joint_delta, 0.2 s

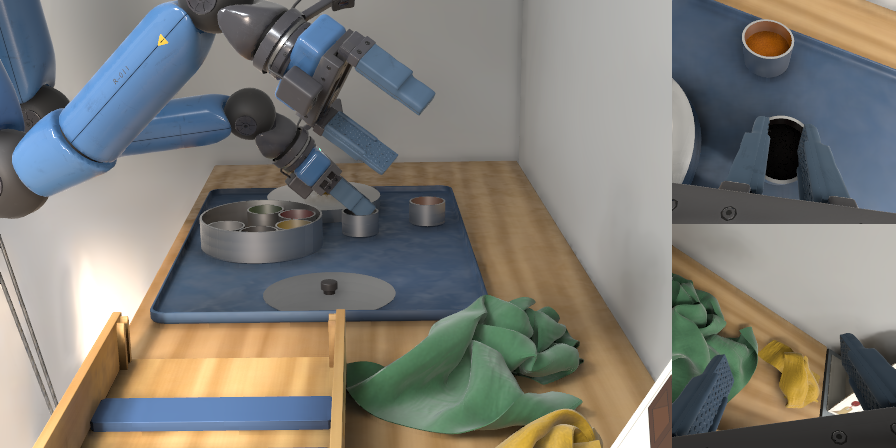R joints 18 17 117 0 -79 122, 627 -397 281, 78 -26 -57, 29 -66 69, 94. L joints -10 3 95 -18 -54 -155, 615 181 49, 72 13 -68, 18 -98 0, 28. Torso joints 747. Camera 546 -1460 491, 2 96 -27, 100 -2 -2

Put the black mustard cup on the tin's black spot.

L500502533507467487502
